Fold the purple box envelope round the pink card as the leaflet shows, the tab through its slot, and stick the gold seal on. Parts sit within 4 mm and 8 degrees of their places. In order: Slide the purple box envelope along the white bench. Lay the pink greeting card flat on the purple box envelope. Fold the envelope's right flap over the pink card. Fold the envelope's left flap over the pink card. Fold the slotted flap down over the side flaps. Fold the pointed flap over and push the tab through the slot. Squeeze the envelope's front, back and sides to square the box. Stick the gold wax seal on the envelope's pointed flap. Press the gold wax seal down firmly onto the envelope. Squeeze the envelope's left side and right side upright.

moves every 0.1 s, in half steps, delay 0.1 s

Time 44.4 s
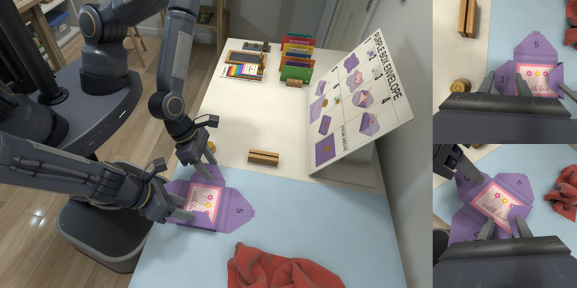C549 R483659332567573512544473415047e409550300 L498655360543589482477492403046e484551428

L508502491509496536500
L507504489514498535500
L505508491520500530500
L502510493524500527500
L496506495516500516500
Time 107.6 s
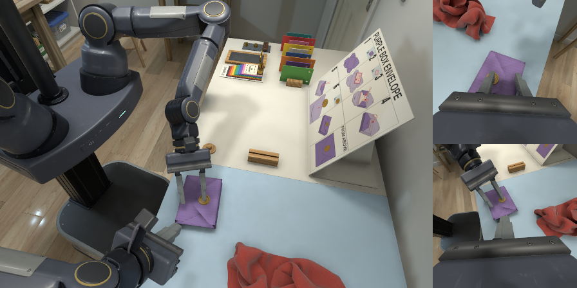C549 R480634309535564568589500454000e384577280 L486655336512570430401501484044e499589449

hold
hold
hold
hold
hold
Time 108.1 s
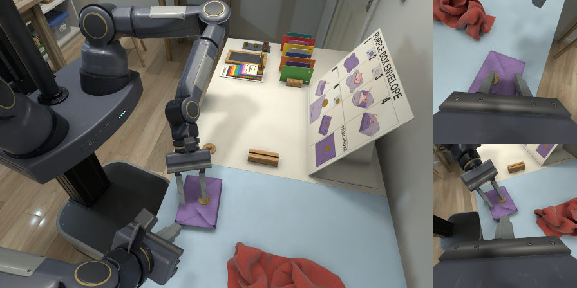C549 R480634309535564568589500454000e384577280 L486655336512570430401501484044e499589449

hold
L501500504
L501492504
L501476504
L500460510498504501500
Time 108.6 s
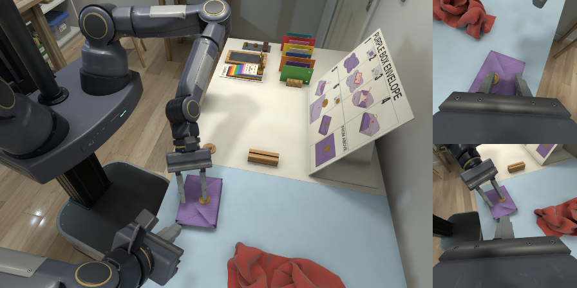C549 R480634309535564568589500454000e384577280 L486653337512571430401500484044e499586449

L508466538498514501500e496452542
L518480568497526500500e490440570
L519492577497528500500e486446568
L520496572497526500500e491494580
L514496561497522500500e496550586
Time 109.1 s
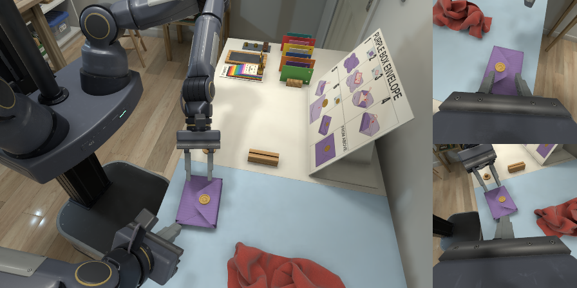C549 R480634309535564568589500454000e384577280 L490648352498569428400500503044e497576465

L509498549496520501500e496566573
L505498535497514500500e494544546
hold
L498500504500502500500
hold
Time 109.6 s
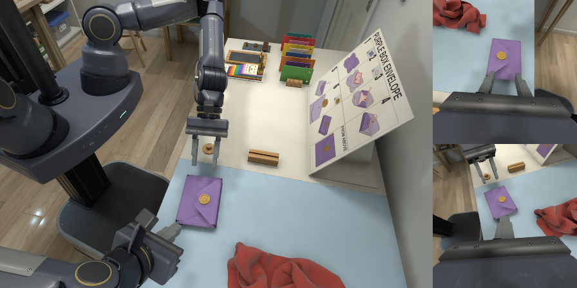C549 R480634309535564568589500454000e384577280 L492648359490568427401500513044e495585477

hold
R504514507502494499500 L498498501500500500460
R509530514502486499500 L498498501500500500460
R513548523502478499500 L500500500500500500460
R519558529502472499500 L498502501500500500464
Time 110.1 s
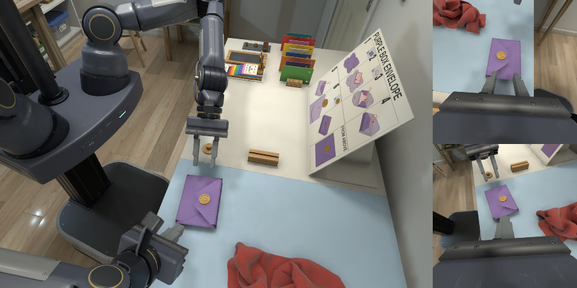C549 R481638311531563571592500460000e387580280 L492648359490568427401500513029e495585477

R521568532503468500500 L499516506502500499500
R521566532503468500500 L502532509504502499500
R514556527502476499500 L502538506504502499500
R509542521500486497500e538540515 L501536502504500499500
R504530517e515530509 L497528497
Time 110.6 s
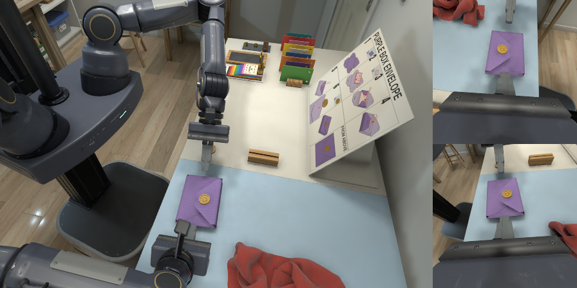C549 R487656319512561578599500485000e406596285 L493656360490570430401500514000e496588475

R503520516500498500500 L498520494
R500508513 L498510494
R500502510 L496504493
R499496508 L496496493
R499496508 L496496493
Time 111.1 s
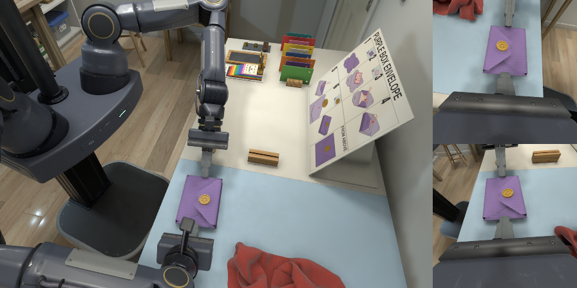C549 R487659321511561578599500486000e407598286 L492659358490571430401500514000e497589473

R499496508 L499496493
R499496508 L498496494
R499496508 L498496494
R499498508 L498498494
R499498508 L498498494
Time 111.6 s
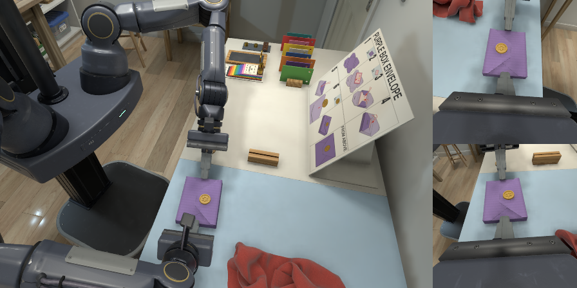C549 R487658323511562578599500486000e407598286 L492658357490571430401500514000e497588471

R500498510 L496498493
hold
R499498511
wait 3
R500498513 L496498493
R501498514 L495498491
hold
hold
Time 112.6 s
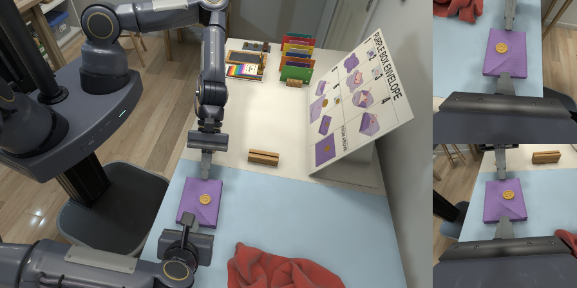C549 R488658323511562577599500486000e407597286 L492658356490572431401500514000e497588470

L495498491
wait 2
R497496503503500500540 L497496503497500500540
R495492494503500500540 L497492513497500500540
R492482484502500499540 L498482520497500500540
R491466479500502500540 L496466524497498500540
R484446471498514501540 L493448532496490501540
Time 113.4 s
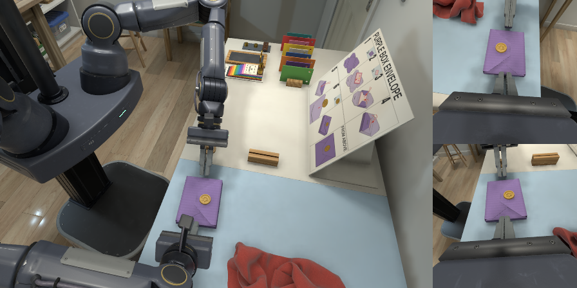C549 R487656321511561578599500486007e406596285 L492655359491570430401500514012e497587473

R476434465497524500540e440454477 L487436541493480501540e476426543
R471428459497530500540e427450477 L485428548492474499540
R473430460497530500536 L484430547490474500532
R479446468497522500500 L488446536491480502500
R485464479498516501500 L491466523494486502500
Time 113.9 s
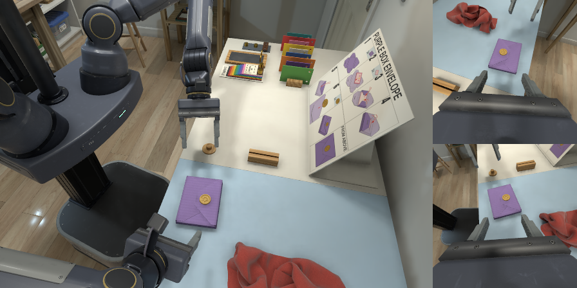C549 R481639311528564572593499464079e390583281 L489638370505565425400501494080e489566483

R494482492 L496484511
R496492498 L498494504
R498498501 L498498501
hold
hold
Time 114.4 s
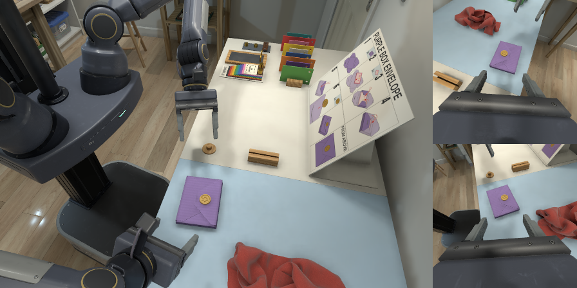C549 R479635308531564570591500459079e386579280 L489635372508564424401500490080e486564488

hold
hold
hold
hold
hold
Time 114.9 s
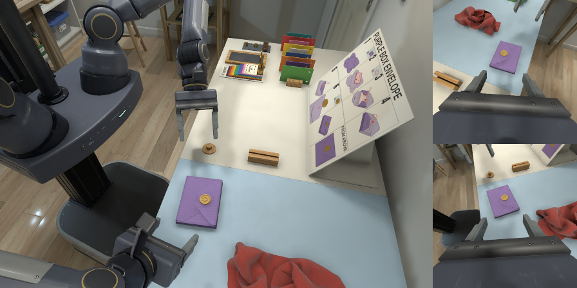C549 R479635309531564570591500459079e386579280 L489635372508564424400500490080e486564488

hold
hold
hold
hold
hold
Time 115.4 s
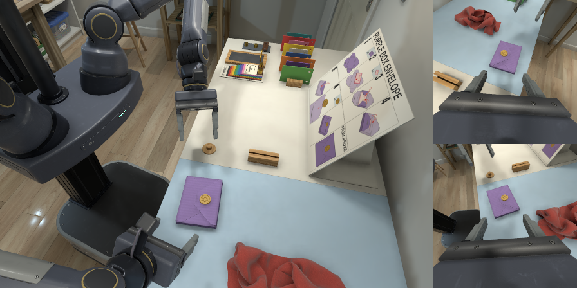C549 R479635309531564570591500459079e386579280 L489635372508564424400500490080e486564488

done
